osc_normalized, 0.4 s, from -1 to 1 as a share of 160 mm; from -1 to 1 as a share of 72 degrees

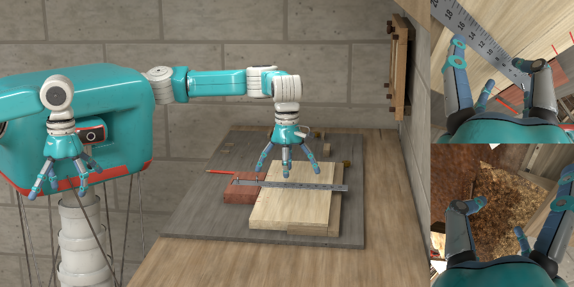R 464 -227 142, 0 1 -100, 96 29 1, 70, tips 0 -42 123, 96 0 108, 0 42 123, -96 0 109. L 558 336 80, 0 1 -100, 67 -74 -1, 46, tips 0 30 123, 76 0 122, 0 -29 123, -76 0 122. Base. Camera 1768 -775 645, -77 56 -29, 60 80 -3

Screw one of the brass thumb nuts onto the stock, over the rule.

[0.000, 0.000, 0.000, 0.000, 0.000, 0.000, -0.11, 0.000, 0.000, 0.000, 0.000, 0.000, 0.000, 0.000, 0.000, 0.000, 0.000, 0.000, 0.000, 0.002, 0.000, 0.040, 0.000, 0.000, 0.000, 0.26, 0.000, 0.000, 0.000, 0.000, 0.000, 0.000, 0.000, 0.000, 0.000, 0.000, 0.000, 0.000, 0.000, 0.000, 0.000]
